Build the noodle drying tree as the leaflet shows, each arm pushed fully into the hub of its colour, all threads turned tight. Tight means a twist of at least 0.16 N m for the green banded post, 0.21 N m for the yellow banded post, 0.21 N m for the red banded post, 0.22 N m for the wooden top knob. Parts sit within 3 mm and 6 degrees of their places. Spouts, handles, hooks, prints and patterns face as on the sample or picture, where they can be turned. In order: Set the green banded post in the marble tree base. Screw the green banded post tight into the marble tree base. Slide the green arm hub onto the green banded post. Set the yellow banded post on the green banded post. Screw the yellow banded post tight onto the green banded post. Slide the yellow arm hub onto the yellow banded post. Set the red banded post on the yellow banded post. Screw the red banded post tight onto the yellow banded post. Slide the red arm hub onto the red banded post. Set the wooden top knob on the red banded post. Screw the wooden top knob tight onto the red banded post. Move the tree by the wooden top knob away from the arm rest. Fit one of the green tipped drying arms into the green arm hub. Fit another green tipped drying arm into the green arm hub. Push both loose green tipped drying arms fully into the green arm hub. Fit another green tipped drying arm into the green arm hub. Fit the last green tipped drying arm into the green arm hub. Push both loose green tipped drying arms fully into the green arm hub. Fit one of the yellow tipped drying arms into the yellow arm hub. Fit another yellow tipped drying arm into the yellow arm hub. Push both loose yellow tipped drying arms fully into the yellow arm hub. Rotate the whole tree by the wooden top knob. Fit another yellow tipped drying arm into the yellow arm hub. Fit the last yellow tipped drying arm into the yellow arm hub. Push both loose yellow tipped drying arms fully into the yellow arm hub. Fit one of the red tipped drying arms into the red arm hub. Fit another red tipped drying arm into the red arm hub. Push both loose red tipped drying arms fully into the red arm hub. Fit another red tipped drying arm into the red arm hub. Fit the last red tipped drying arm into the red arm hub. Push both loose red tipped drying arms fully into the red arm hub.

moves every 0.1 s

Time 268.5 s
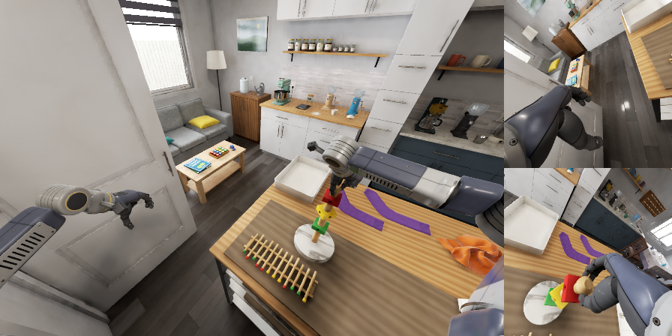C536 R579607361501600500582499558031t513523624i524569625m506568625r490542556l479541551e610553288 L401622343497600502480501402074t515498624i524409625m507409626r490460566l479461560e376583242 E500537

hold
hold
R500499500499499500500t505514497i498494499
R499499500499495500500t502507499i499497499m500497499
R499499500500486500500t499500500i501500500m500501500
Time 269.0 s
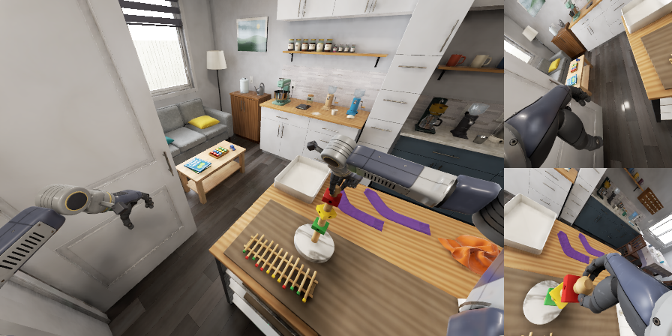C536 R579607361501600500583500557031t514523624i524570625m506568625r490543556l478542551e610553288 L401622343497600502480501402074t515498624i524409625m507409626r490460566l479461560e376583242 E500537

R500499500500474501500t499498500i501501500m500502500e515500481
R500500499499461501500t499498500i500503500m500503500
R501500498500452500500t500497500i500505500m500504500e524509464
R502500497500451501500t500497500e520508466
R502499497500454501500e514507473
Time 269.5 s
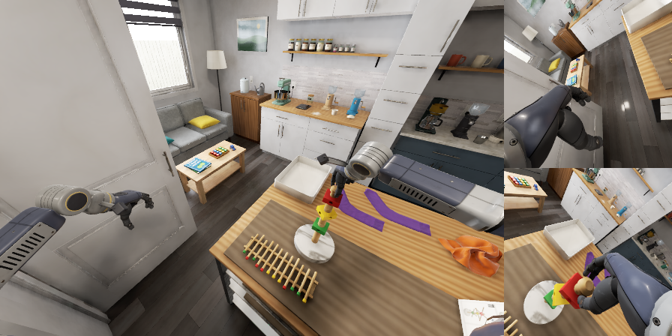C537 R578608361501600499524501597040t513518624i524574625m506573625r490543556l478542551e620555272 L401623343497600502480501402074t515498624i524409625m507409626r490460566l479461560e376583242 E500537

R501499499500457501500i500501500m500502500r500498503l500499503
R500499500500459501500t501500500m500502500r500499503
R500500500500460501500i499501500r500498506l501498506
R500500499501458500500r500499503l500499504
R500500498501456500500r500497504l500500503e491519518
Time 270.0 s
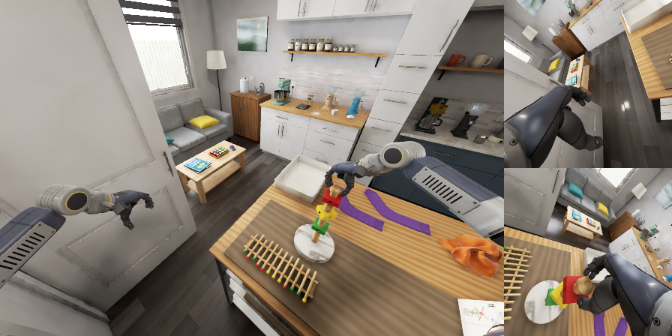C537 R579607362500600499455501589043t514517624i524575625m506576625r490541560l478540555e622566269 L401623343497600502480501402074t515498624i524409625m507409626r490460566l479461560e376583242 E500537

R501500498500458500500t501500500r500498503l500500502
R500499498500464500500r500499503
R499499498500474500500t501505500i500496500m500495500r500501503l501499503e489499519
R500500499
Rt500505500i500496500m500495500
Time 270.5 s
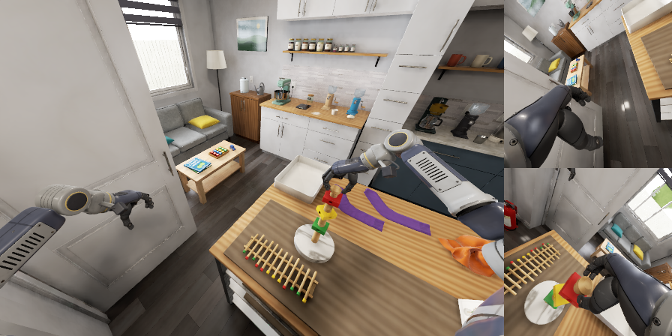C537 R578607361500600499411500545039t515519624i524574625m506573625r490540565l479539559e617569278 L401623343497600502480501402074t515498624i524409625m507409626r490460566l479461560e376583242 E500537

R501499498501502500500t500504500i500496500m500495500
R501499498501503500500t500499500i500496500m500495500
R500499498500503500500t500501500i500501500m500499500
R500500499500507500500t501513498i499496499m500495498r500500499l500500499
R501500499500516500500t502526493i499490498m500490496r500500497l500500497
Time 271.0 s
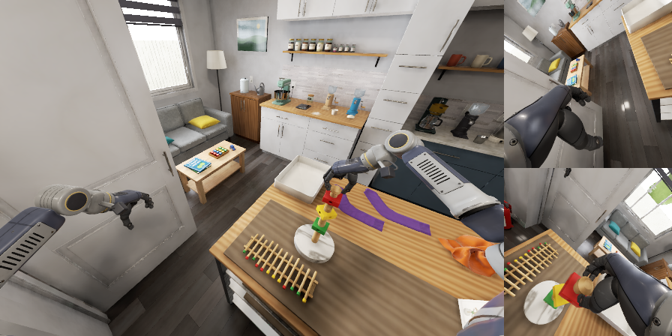C537 R579607361500600500414500551033t515522624i524571625m506569626r490540566l479539560e618569276 L401622343497600502480501402074t515498624i524409625m507409626r490460566l479461560e376583242 E500537

R500499498500527500500t503530491i499486497m500487495l501500497
R500499498500537499500t504530490i498485496m499485494r500500497e511488480
R500499499500540500500t504531490i498484496m499484494r500500497l501501497
R499499499501534501500t505531489
R499499499501524500500t505532489m500484494r500500497e502483496
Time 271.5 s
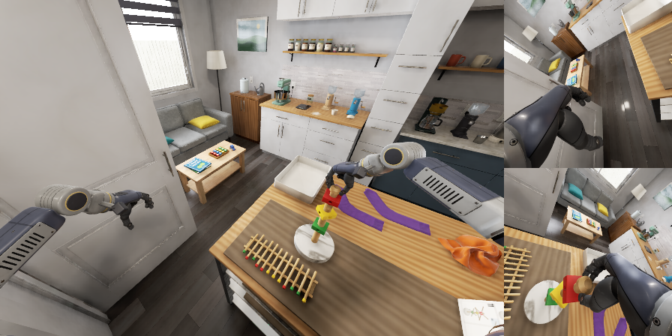C536 R579607361500600500459500591030t514524624i524569625m506568625r490540561l479540555e623564267 L400622343497600502480501402074t515498624i524409625m507409626r490460566l479461560e376583242 E500537

R500499499500512500500t505533488i497484495r500500497l500500498
Rt505534487i497483495m500483493l500500498
Rr500501498l500500498
hold
R499499499500504500500r500501499l500501498
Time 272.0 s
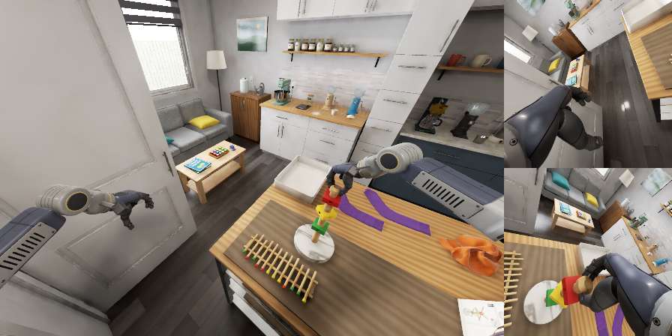C537 R579608361500600500470500595030t514524624i524569625m507568625r490541558l479540552e623561267 L401623343497600502480501402074t515498624i524409625m507409626r490460566l479461560e376583242 E500537

R499499499500513500500
R499499499500522500500t506534487r499501499
R499500499500531500500e494479510
R499500499500535500500
R499499499500531500500r500501499l500501500
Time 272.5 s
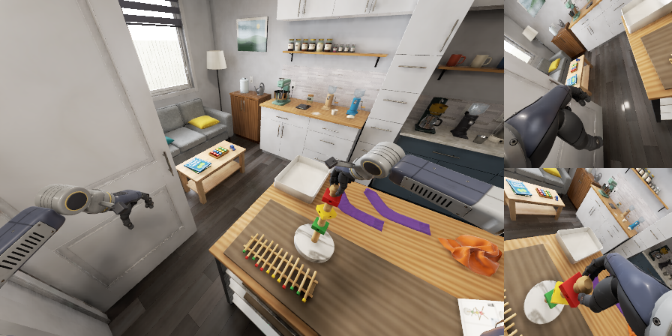C536 R579607361500600500519500598030t514524624i524569625m507568625r490542557l478541551e621553270 L401622343497600502480502402074t515498624i524409625m507409626r490460566l479461560e376583243 E500537

R499499500500522500500
R499499500500511500500
hold
hold
hold
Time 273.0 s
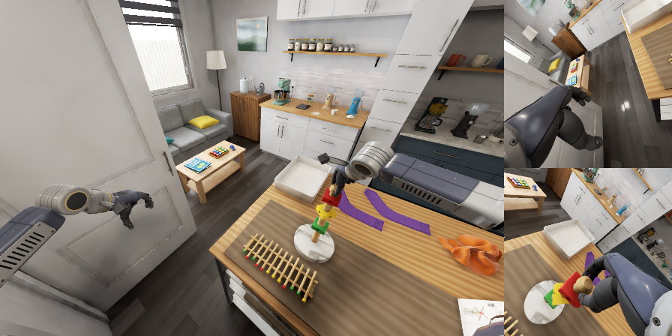C536 R579607361500600500533500594030t514524624i524569625m507568625r490542556l478542551e619551274 L400622343497600502480501402074t515498624i524409625m507409626r490460566l479461560e376583242 E500537

R499499500500509500500
R499499500500519500500e490493516
R499500500500529499500
R499500500500536499500e479493530
R499499500500533500500t507534487r500501500
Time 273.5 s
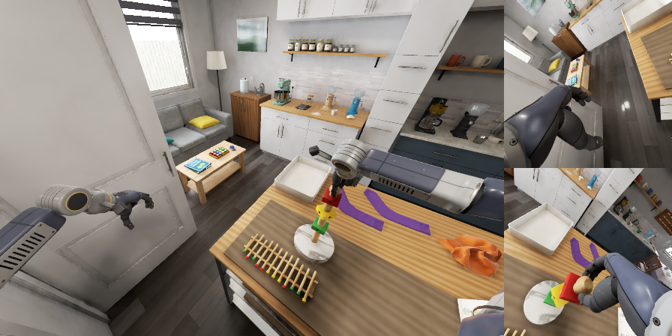C536 R579608361500600500572500569030t514524624i524569625m507568625r490542556l478542551e613549283 L401623343497600502480502402074t515498624i524409625m507409626r490460566l479461560e376583243 E500537

R500499501500525500500
R500499500500514500500
hold
hold
hold
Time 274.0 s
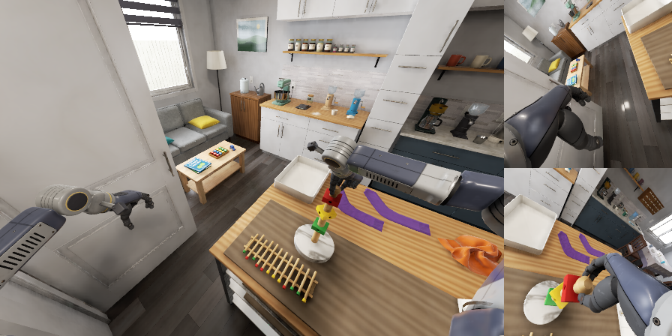C536 R579608361500600500583500556030t515524624i524569625m507568625r490543556l478542551e609549288 L401623343497600502480502402074t515498624i524409625m507409626r490460566l479461560e376583242 E500537

R500499501500498500500t506527492i498487497m499488496
R500499501499497500500t502509498i499496499m500496499
R500499501500495500500t500499500i500501500m500501500
R500500501500492500500t500498500i500502500m501502500
R500500500500484500500t500498500i500504500m500503500e508498489
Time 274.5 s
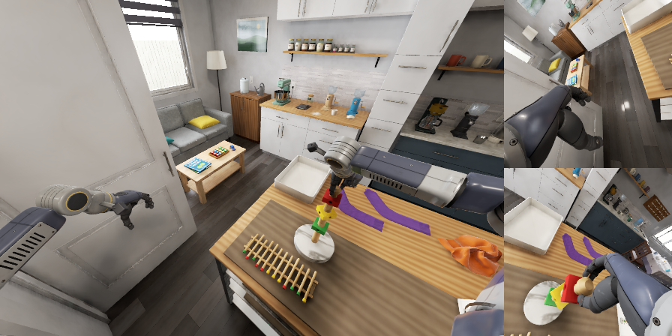C537 R579608362500600500577500564035t514520625i524570625m507570626r490543556l478542551e610549286 L401623343497600502480501402074t515498624i524409625m507409626r490460566l479461560e376583242 E500537

R500500499500474500500t500497500i500505500m500504500
R501499497500462500500t501494500i500506500m500507500r500498503l501498502
R502499497500454501500i500504500r500499503l500499503e522510467
R502499497500454501500t501498500r500498506l501498506e518506469
R501499498500457500500t500501500m500501500l500499503
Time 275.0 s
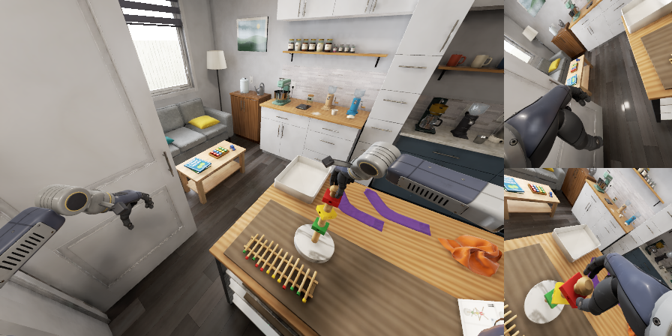C536 R578607361501600499512500599047t515515625i524577625m507577626r490541561l479540555e620551271 L400622343497600502480502402074t515498624i524409625m507409626r490460566l479461560e376583242 E500537

R501500499500460500500l501498503e509518485
R500500500500460501500r500500502l500499503
R500499500500460501500r500500502
R501500499501459500500r500500502
R501500498501457500500r500500502
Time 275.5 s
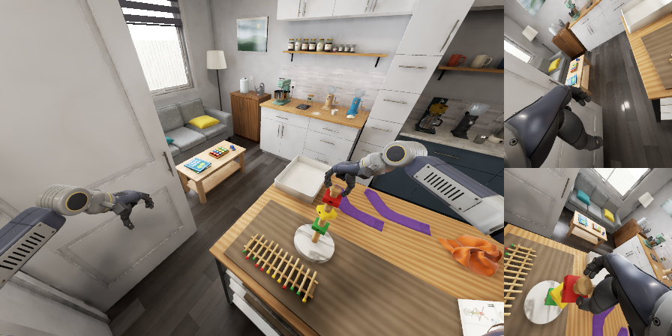C537 R579608361500600500440500580046t515516625i524577625m507577626r490541565l478539559e622564268 L401623343497600502480501402074t515498624i524409625m507409626r490460566l479461560e376583242 E500537

R500500498500459500500l501500501
R499500498500465500500
R499499498501475500500t500505500i500495500m500494500
hold
R500499498500499499500t500505500i500495500m500494500
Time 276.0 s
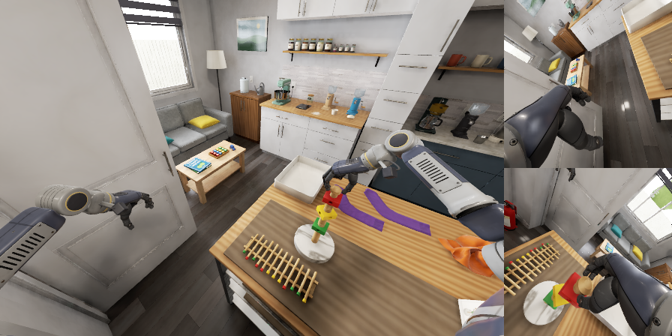C537 R578607361499600500411499545039t515520625i524573625m507573626r490541566l479539560e617570277 L401623343497600502480501402074t515498624i524409625m507409626r490460566l479461560e376583242 E500537

R501500498t500505500i500495500m500494500
R501500498500502500500t500505500i500495500m500494500
R501500499500503500500t500501500i500499500m500499500
R501500499500507500500t501512497i499495498m499494497r500500499l500501499
R501500499500516500500t503525493i498489497m499488495r500500497l500500498e507494489
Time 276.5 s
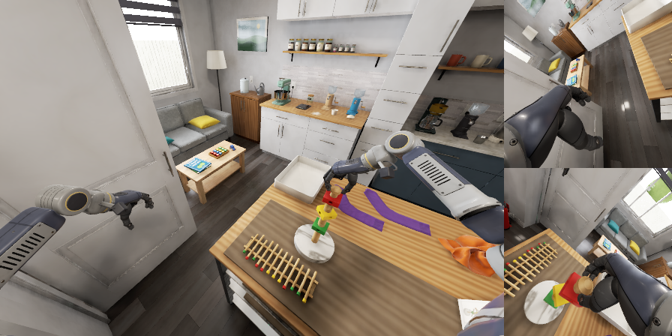C537 R579607361500600500414500551033t514522625i524570625m507570626r490541566l479539559e618570276 L401623343497600502480501402074t515498624i524409625m507409626r490460566l479461560e376583242 E500537

R501500498500527500500t504535487i497483495m499483493l501500497
R501499498500537499500t504533488r500500497l501500497
R500499499500540500500t505533488i498482495m499483493r500500497
R500499499501535500500l500500497e505480490
R500499499501525500500r500500497
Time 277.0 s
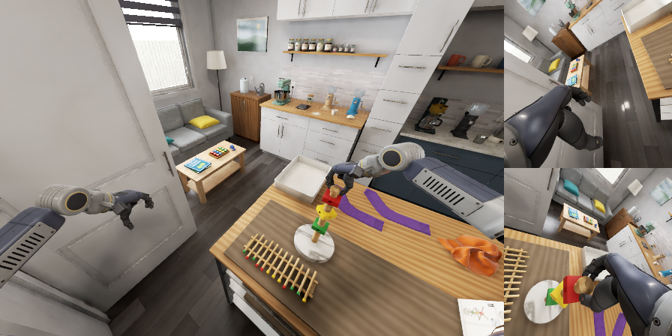C536 R579608361501600500463500593029t512524624i525569625m505569625r490541561l479539555e623562267 L401622343497600502480502402074t515498624i524409625m507409626r490460566l479461560e376583242 E500537

R500499499500512501500
Rt509533488r500501497l500501498
R501499500500501500500
hold
R500499499t510533488r499501498l500501499
R500499499500500500500t506521494i497490497m500490496r500501499
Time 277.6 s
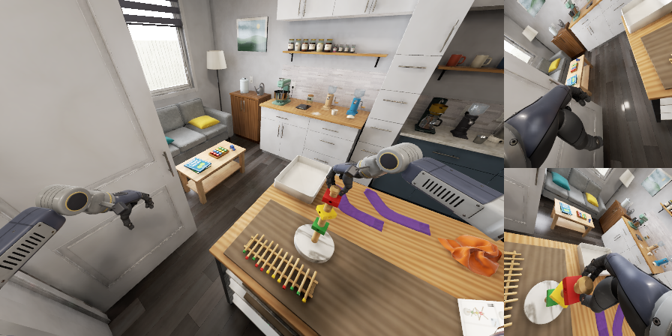C536 R579608361500600500469500595029t511524624i526568625m505568625r490542557l479540552e623560267 L401623343497600502480501402074t515498624i524409625m507409626r490460566l479461560e376583242 E500537

R500499499500499500500t501504500i499498500m500498500r500500501l500500501
R501499499500497500500t500499500i500501500m500501500l500499501
R501499499500495500500t500498500i500503500m500503500r500499501
R500500498500491500500t500498500i500504500m500504500
R500500498500484500500t500494500i500506500m500506500r500500501l501500501e498508505
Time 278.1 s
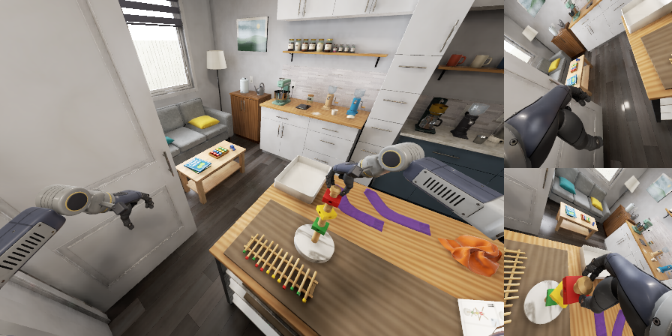C537 R579608361500600500463500593034t511521624i525571625m505570625r490541558l478540553e623562267 L401623343497600502480501402074t515498624i524409625m507409626r490460566l479461560e376583242 E500537

R500500499500475500500t502493500i499506500m501506500r500500502l501499504
R500499499500464500500t503496500i499504500
R500499499500460500500t503499500i499501500r500500502e488512523
R500500499500466500500t502501500i499500500r500500502l500500502
R500500499500476500500t501507500i499495500m501495500r500499506l500500503
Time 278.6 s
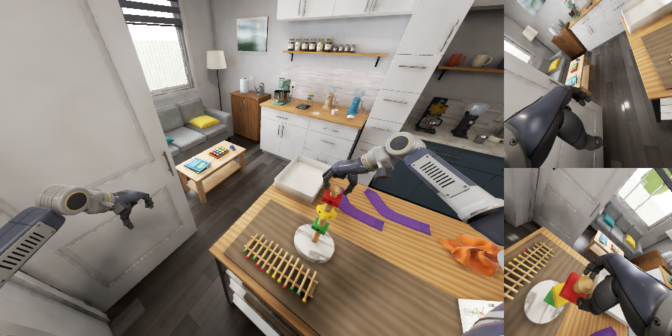C537 R579607361500600500415500553046t514516624i524577625m506577625r491541561l479539557e618568276 L401622343497600502480501402074t515498624i524409625m507409626r490460566l479461560e376583242 E500537

Rt501506500
R500499498t500505500i500495500m500495500
R500498498500502500500t500505500i500495500m500495500
R501499498500503500500i500495500m500495500
R501500499501503500500t500499500i499500500m500495500
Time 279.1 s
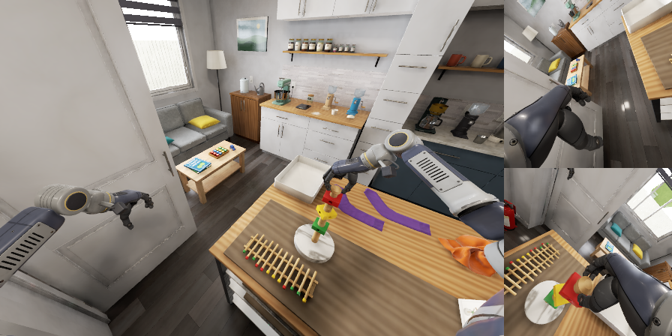C537 R579607361500600500412500547034t515522625i524571626m507570626r491540566l479539559e617568278 L401622343497600502480502402074t515498624i524409625m507409626r490460566l479461560e376583242 E500537

R500500499500506500500t501510498i499495499m500496499r499500499
R500500499500515500500t502523493i499490497m499491496r500500497l500501498
R501500499500526499500t504535487i499484495m499486493l501500497e510492482
R501499498500536499500m499485494r500500497l501501497
R501499498501540500500t508533488i497483495m500484494r500500497l501501497
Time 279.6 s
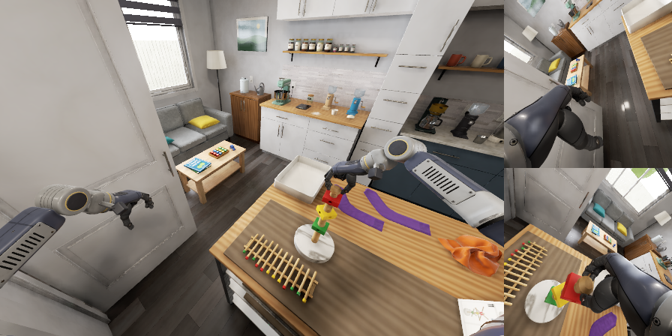C537 R579608361501600499435501576029t510525623i525569625m506569625r490540563l479539557e621566270 L401622343497600502480501402074t515498624i524409625m507409626r490460566l479461560e376583242 E500537

R500499499501536501500r500500497e506478487
R500499500500526501500t512532488r500500497l500500498
R500499500500514500500r500500497l500500498
Rt514532488l500500498
Rt515533488r500501497l500501498
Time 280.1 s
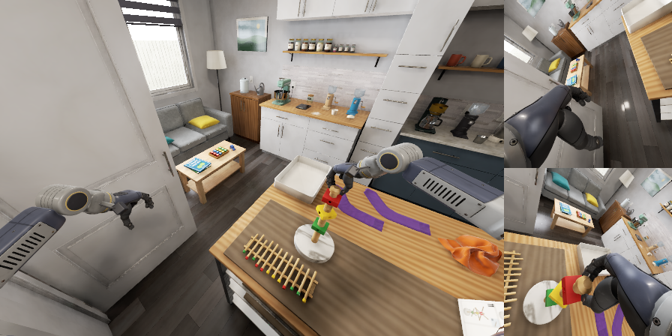C537 R579608361500600500469500595027t509526623i525569625m507566624r491540559l479540553e623559266 L400623343497600502480501402074t515498624i524409625m507409626r490460566l479461560e376583242 E500537

hold
Rt509522494i498488497m499492497r500500499
R497499498499499500500t502505499i499497499m500498499r500499501l500499501
R497499498499497500500t499499500i500501500m500501500
R498499498500495500500t500498500i500502500m500503500
